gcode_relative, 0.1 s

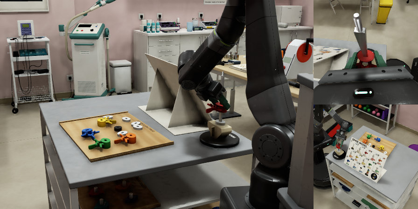R 459 55 147, 32 -60 -73, -88 -48 1, 50. Base. Camera -787 415 528, 95 -9 -29, -10 -100 0

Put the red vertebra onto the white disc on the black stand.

G91 G1 X0.0 Y0.0 Z-13.0 A0.0 B0.0 C0.0 S40.4
